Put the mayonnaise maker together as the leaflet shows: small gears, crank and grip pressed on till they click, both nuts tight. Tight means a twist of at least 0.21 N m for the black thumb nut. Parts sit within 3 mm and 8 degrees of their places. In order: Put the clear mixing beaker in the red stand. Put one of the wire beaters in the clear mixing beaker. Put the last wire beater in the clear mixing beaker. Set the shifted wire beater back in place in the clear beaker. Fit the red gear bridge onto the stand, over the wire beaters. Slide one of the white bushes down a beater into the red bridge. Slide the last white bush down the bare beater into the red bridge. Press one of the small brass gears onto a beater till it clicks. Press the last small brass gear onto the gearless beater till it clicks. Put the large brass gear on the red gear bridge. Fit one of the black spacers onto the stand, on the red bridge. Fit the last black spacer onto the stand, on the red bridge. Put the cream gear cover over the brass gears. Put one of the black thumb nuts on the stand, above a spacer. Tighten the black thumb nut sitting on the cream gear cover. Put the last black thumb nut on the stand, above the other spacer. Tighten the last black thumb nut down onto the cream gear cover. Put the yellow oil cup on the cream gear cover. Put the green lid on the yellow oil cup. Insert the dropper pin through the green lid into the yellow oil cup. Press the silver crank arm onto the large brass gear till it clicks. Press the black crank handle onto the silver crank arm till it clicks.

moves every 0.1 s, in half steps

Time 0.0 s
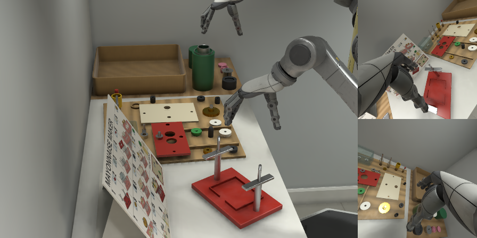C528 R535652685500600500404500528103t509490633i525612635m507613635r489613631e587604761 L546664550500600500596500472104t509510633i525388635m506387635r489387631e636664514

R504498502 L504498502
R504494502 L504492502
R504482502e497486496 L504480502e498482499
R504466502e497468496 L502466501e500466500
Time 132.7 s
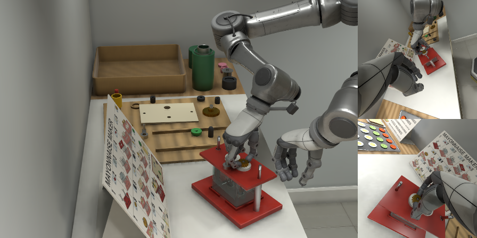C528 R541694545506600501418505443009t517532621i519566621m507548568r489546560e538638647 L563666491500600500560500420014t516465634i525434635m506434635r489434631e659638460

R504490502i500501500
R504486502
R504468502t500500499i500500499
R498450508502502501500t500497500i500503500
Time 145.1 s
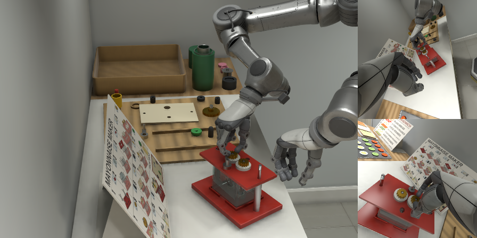C528 R534692555497599485418489445007t517534622i518567624m507548567r489547560e541639665 L563665491500600499560500420014t516465634i525434635m506434635r489434631e659638460

Rt506524490i505475486
Rt506527488i506473483
Rt507531485i508469479
R504506502t507533483i508468477
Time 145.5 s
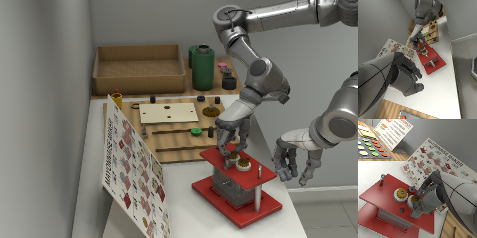C528 R534692555497599485418489445007t517534622i518567624m507548567r489547560e541639665 L563665491500600499560500420014t516465634i525434635m506434635r489434631e659638460

R504510502
R502514501
R502516501
R502520501
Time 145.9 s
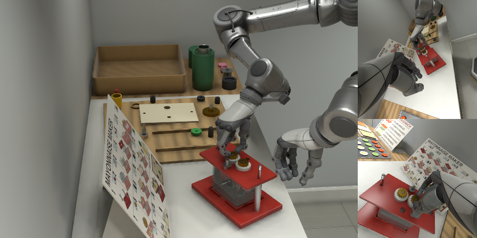C528 R535693555496599484418488445007t517535622i518568624m507548567r489547560e541640665 L564665491500600499560500420014t516465634i525434635m506434635r489434631e659638460

R501524503t507532485i508467478
Rt504532485
Rt504532485
Rt504532485
Rt504532485
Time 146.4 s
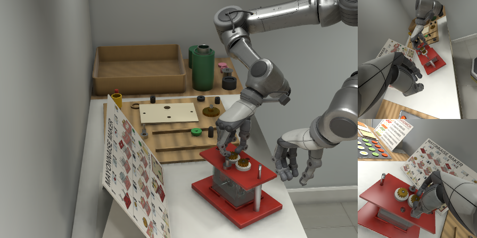C528 R535693555496599484418488445007t517535621i518568623m507548567r489547560e541640665 L564665491500600499560500420014t516465634i525434635m506434635r489434631e659638460

Rt503526489i506472485
R501508503t501511497i502488496
R501496503t500500501i500501500
R502494501t500499500
R502492501i500502500
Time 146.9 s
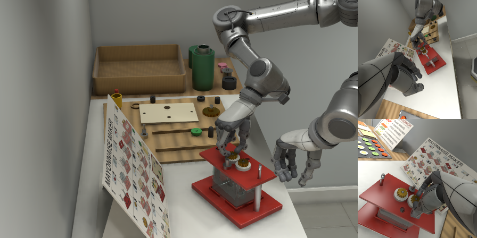C528 R534693555497599485418489445008t517534622i518568623m507548567r489547560e541640665 L563666491500600500560500420014t516465634i525434635m506434635r489434631e659639460

R503474504t500499499e494476495
R500456509t500497500i500503500
R480458535503504499500t499494500i499505500m500499505r500498504
R458474566504508497500t499494501i499505500m500499506r500497507
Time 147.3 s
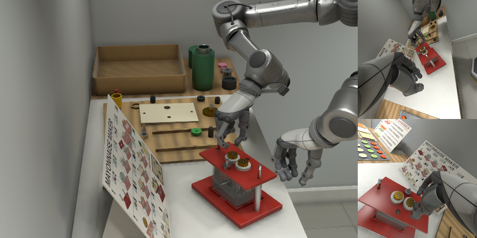C528 R534687556497599485417489445011t517532621i518571623m507548567r489547560e540634668 L563665491500600499560500420014t516465634i525434635m506434635r489434631e659638460

R446494587504510497500m499501508r500497507
R442510594503510499500t500497500m499500507r500499506e524468576
R442518594503512499500m500500506r500499504e526472570
R445520593503512499500t500499500m500499504r500500503e528472567
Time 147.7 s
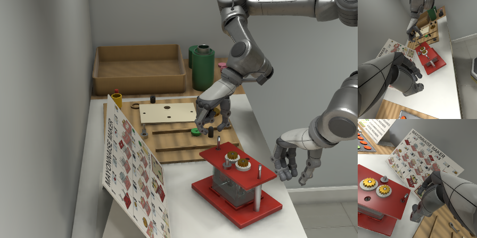C528 R522687574497599487413491451019t516526622i517575623m506548577r489544569e545626684 L563665491500600499560500420014t516465634i525434635m506434635r489434631e659638460

R450520596504512497500
R455522598504512497500r500500501
R467520602503512499500
R478522606504512500500
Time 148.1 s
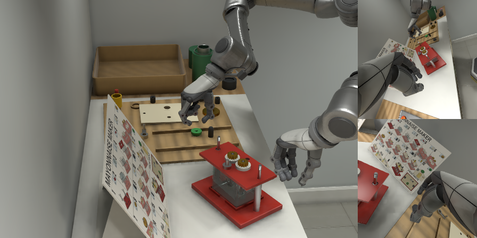C528 R511692598498599490409494459019t516526622i517575623m506547580r489543571e553620698 L563665491500600500560500420014t516465634i525434635m506434635r489434631e659639460

R489520607504512500500
R498520607504512500500
R510520607504512500500
R519520605504512497500
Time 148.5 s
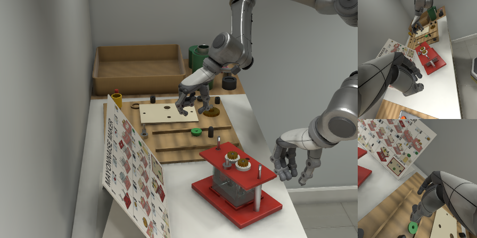C528 R509697621497600493406495467019t516526622i517575623m506547580r489543571e563612710 L563665491500600500560500420014t516465634i525434635m506434635r489434631e659639460

R528520605504512497500
R533518605504510500500
R538518604504510500500
R539518602504512497500
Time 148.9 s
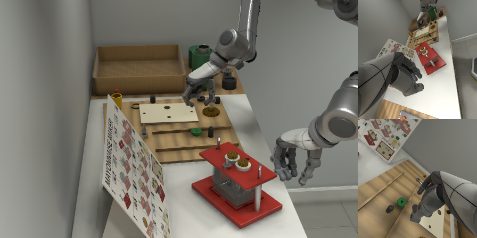C528 R516701643497600496403496475019t516526622i517575623m506547580r489543571e573601718 L563665491500600500560500420014t516465634i525434635m506434635r489434631e659639460

R540518600504512497500
R540522600503510499500
R538528595503510499500
R533532583503508499500
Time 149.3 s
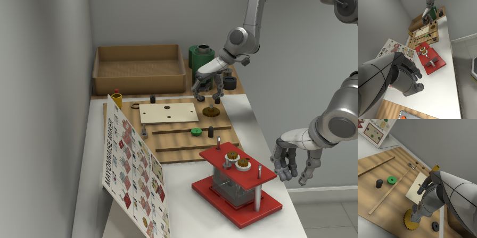C528 R524706664498600498402498483019t516526622i517575623m506547580r489543571e580591720 L563665491500600499560500420014t516465634i525434635m506434635r489434631e659639460

R523534555503506499500
R514532530
R505520512
hold
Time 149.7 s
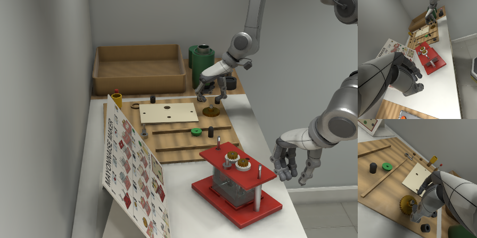C528 R526713672498600499401498485019t516526622i517575623m506547580r489543571e580592721 L563665491500600499560499420014t516465634i525434635m506434635r489434631e659639460

R504498500
hold
R504498500
R503514499
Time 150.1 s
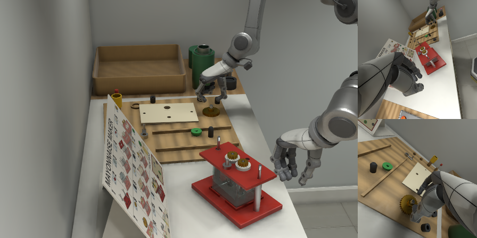C528 R527713672498600500401498485019t516526622i517575623m506547580r489543571e580593721 L563665491500600499560499420014t516465634i525434635m506434635r489434631e659639460

R504532497501502498500
R505538498
R504534500
R504520500
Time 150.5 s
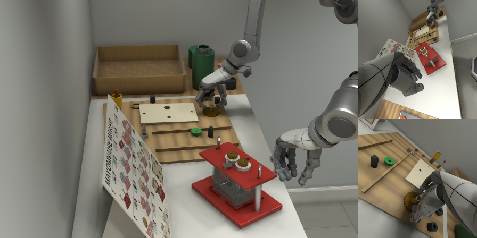C528 R527720672499600500401499486019t516526622i517575623m506547580r489543571e578600722 L563665491500600499560499420014t516465634i525434635m506434635r489434631e659639460

hold
R503498499
hold
Rt500501500i500499500
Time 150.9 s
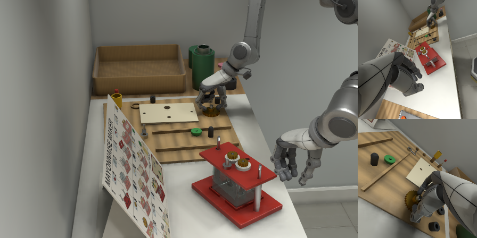C528 R527721672499600500401499486019t516526622i517575623m506547580r489543571e578601722 L563665491500600499560499420014t516465634i525434635m506434635r489434631e659639460

Rt501505500i501495500
hold
Rt501505500i501495500
Rt501504500i500495500
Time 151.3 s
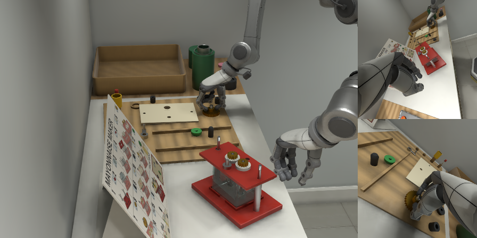C528 R527721672499600500401499486011t516531622i518570623m506547580r489543571e578601722 L563665491500600499560499420014t516465634i525434635m506434635r489434631e659639460

Rt501504500i500495500
Rt501504500i500495500
Rt500504499i500496498
Rt501516494i503484492m500500498r500500498
Rt503528488i506474484m500500496r500500497
Rt504532484i507470480r500500497
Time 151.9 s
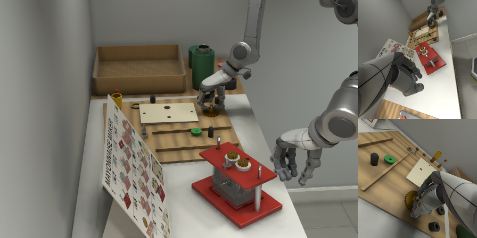C528 R527721672499600500401499486005t517535621i518566623m507547578r489543570e578601722 L563665491500600499560499420014t516465634i525434635m506434635r489434631e659639460

Rt503531485i506471481m500500497r500500497
Rt504532485m500500497r500500497
Rt503532485i506471482m500500497r500500497
Rt504532484m500500497r500501497
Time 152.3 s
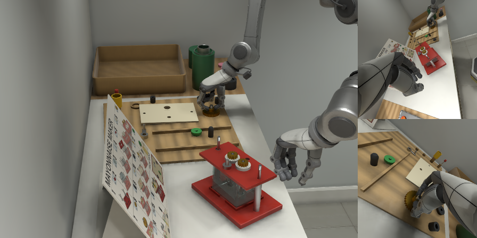C528 R527721672499600500401499486005t517535622i519566622m507547573r489544565e578601722 L563665491500600499560499420014t516465634i525434635m506434635r489434631e659639460

R503496499t504532484m500500497r500501497
R503478499t504532484m500500497r500501497
R502454496t504532484m500500497r500501497
R495432479500498500500t504532484m500501498
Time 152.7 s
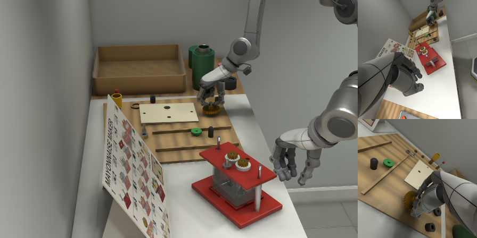C528 R527716671499600500401499486004t517536622i519567623m507547569r489545561e579597721 L563665491500600499560499420014t516465634i525434635m506434635r489434631e659639460

R488422458500496500500t503531483i506470480m500501498r500501499
R479428433500492500500t503531483m500501499r500501499
R470442414500490500500t503531483
R465458403500490500500t503531483
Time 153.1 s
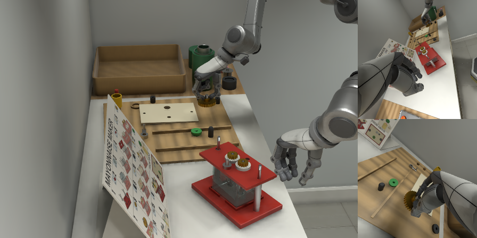C528 R521702656500600500402500480005t517536622i519567623m507548568r489546560e579592720 L563665491500600499560499420014t516465634i525434635m506434635r489434631e659639460

R467468399499490502500t503531483e462552487
R468472397501490503500t503531483e451558477
R466472396501490503500t503530483
R468472397500490500500t503530483
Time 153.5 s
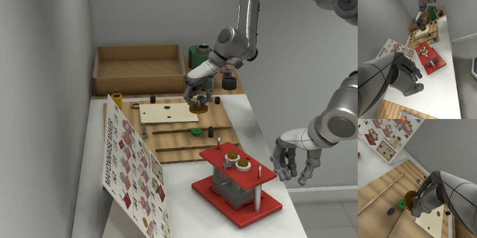C528 R514698638499600500403500474004t517537622i519567623m507548568r489546560e570603716 L563665491500600499560499420014t516465634i525434635m506434635r489434631e659638460

R471470397499490502500t503530483
R476470395499488502500t503530484
R481470393499488502500t503530484
R490470393499490502500t503530484e442540434
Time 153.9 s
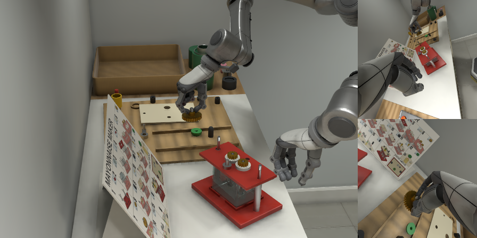C528 R508692612500600500406500465004t517537622i519567623m507548568r489546560e558614706 L563665491500600499560499420014t516465634i525434635m506434635r489434631e659638460

R498468393499490502500t503530483
R505466392499488502500t503530483
R513466394499488502500t503530483
R523466397500488500500t503530483
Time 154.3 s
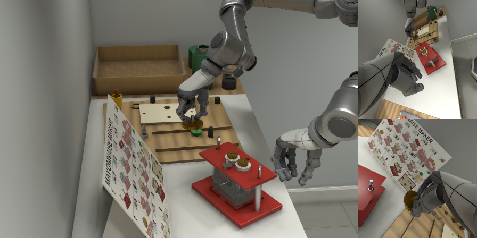C528 R509686590499600500409499458004t517537622i519567623m507548568r489546560e548621691 L563665491500600499560499420014t516465634i525434635m506434635r489434631e659638460

R531466399500490500500t503530483
R540466401499490502500t503530483e464516413
R548468403499490502500t503530483e468508415
R555468404499488502500t503530483
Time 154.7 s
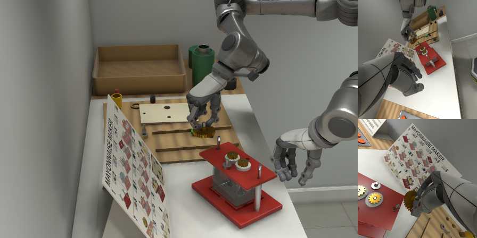C528 R517680569499600499413499451004t517537622i519567623m507548568r489546560e541624674 L563666491500600499560499420014t516465634i525434635m506434635r489434631e659638460

R555470407500488500500t503530483
R553476408500490500500t503530483
R552488414500490500500t503530483
R543512430500492500500t503530483e492520428
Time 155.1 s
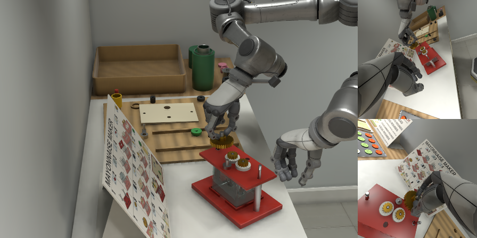C528 R528677550499600500417499444004t517537622i519567623m507548568r489546560e536627656 L563666491500600499560499420014t516465634i525434635m506434635r489434631e659639460

R530534450497494501500t503530483e499528445
R518540474t503530483
R508538493t503530483
R503522504500500500500t503530483
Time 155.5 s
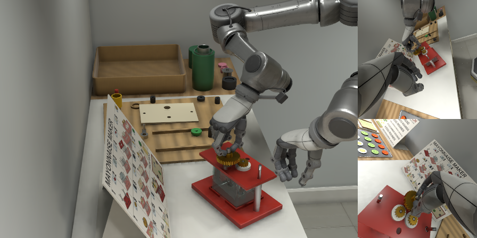C528 R531685544499600499418499443004t517537622i519567623m507548568r489546560e537632649 L563666491500600500560500420014t516465634i525434635m506434635r489434631e659638460

Rt503530483
Rt503530483
R502496501t503530483
Rt503530483
R501496503503500504500t503530483
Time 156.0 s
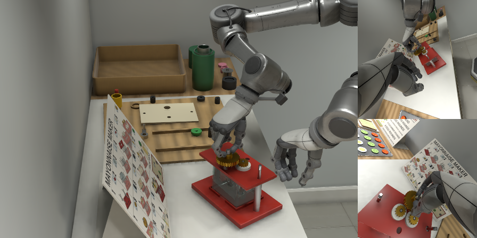C528 R530686545499600500418499443004t517537622i519567623m507548568r489546560e537633649 L563666491500600500560500420014t516465634i525434635m506434635r489434631e660638460

R503498504505500507500t503530483
R504500505505500507500t503530483
R504502502t503530483
R502504501t503530483
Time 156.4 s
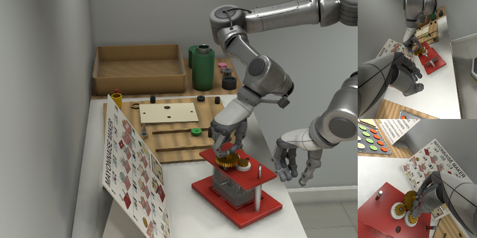C528 R530687545495600503418497443004t517537622i519567623m507548568r489546560e537633647 L563665491500600500560500420014t516465634i525434635m506434635r489434631e659638460

R502508501t503530483
R504508502t503530483
R504506502t503530483
R502506501t503530483
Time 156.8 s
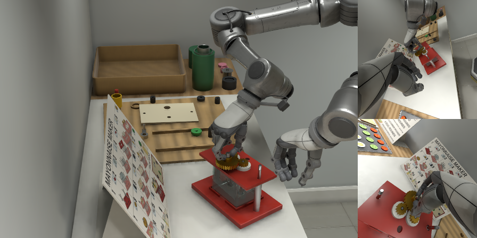C528 R530689545495600503418497443004t517537622i519567623m507548568r489546560e537635647 L563666491500600499560500420014t516465634i525434635m506434635r489434631e659638460

R502506501t503530483i506469480
R502504501t503530483
Rt503530483
R502496501t503530483
Rt503530483
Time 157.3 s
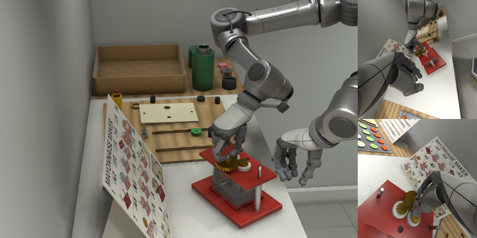C528 R530690545495600503418497443004t517537622i519567624m507548568r489546560e537635647 L563665491500600499560500420014t516465634i525434635m506434635r489434631e659638460

Rt503530483
Rt503530483
Rt503530483
Rt503530483
R502498501t502522489i504477487
Rt500507497i501493497
Rt500499500i500501500
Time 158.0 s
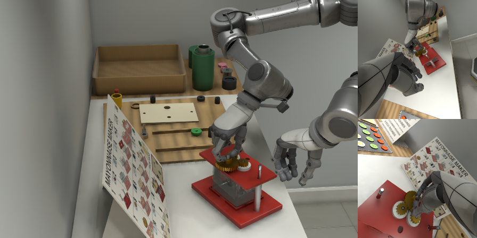C528 R530690545495600503418497443005t517536622i519567624m507548568r489546560e537635647 L563665491500600499560500420014t516465634i525434635m506434635r489434631e659638460

hold
Rt500499500i500502500
Rt500499500
Rt499496500i499503500
Rt499492500i499506500m500499504r500499504
Rt499494500i499504500m500499506r500499506
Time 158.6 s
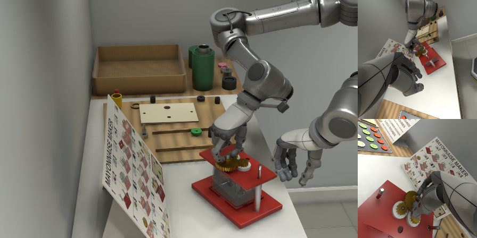C528 R530690545495600503418497443012t517532622i518572624m507548569r489546561e537635647 L563666491500600500560500420014t516465634i525434635m506434635r489434631e659638460

Ri500501500m500500506r500499506
R504494502i500499500m500500507r500499506
R504474502m500500506r500499505
R500454509r500499504
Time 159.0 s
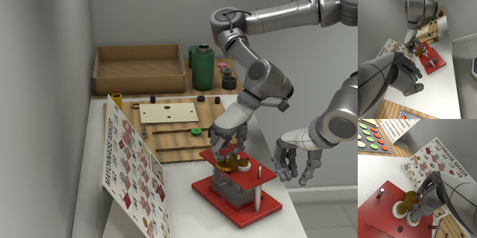C528 R531689545495600503418497443015t516528622i518573624m507547577r489544568e537634647 L563666491500600500560500420014t516465634i525434635m506434635r489434631e659638460

R490448531500504500500m500500502
R478456559500508500500
R467478584500510500500
R461502597498512499500e513482588
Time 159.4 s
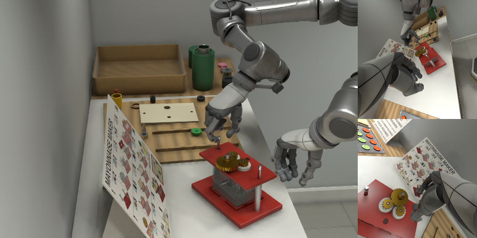C528 R526680556495600502415497447015t516528622i518573624m507547580r489544571e537629658 L563665491500600500560500420014t516465634i525434635m506434635r489434631e659638460

R459518600498512499500e518482591
R461520599500512500500
R461522599500512500500
R464522599500514500500
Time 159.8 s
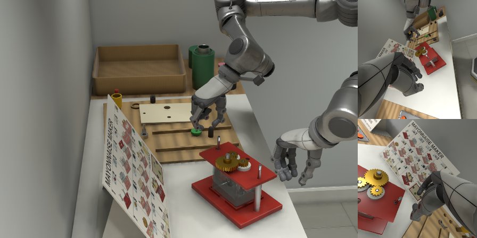C528 R517684577495600502411497455015t516528622i518573624m507547580r489544571e542625678 L563665491500600500560500420014t516465634i525434635m506434635r489434631e659639460

R469522601500514500500
R476522602498512499500
R481522605498512499500
R487522606500514500500e542468567
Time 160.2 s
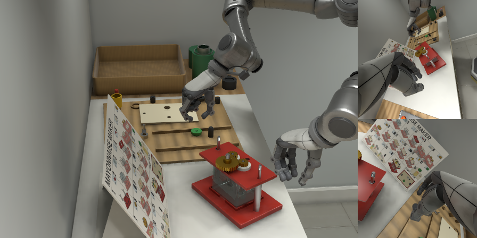C528 R512689596496600501408497462015t516528622i518573624m507547580r489544571e551621695 L563665491500600500560500420014t516465634i525434635m506434635r489434631e659639460

R494522605500514500500e540462562
R502522605500514500500
R508522606498514499500
R512518606498514499500
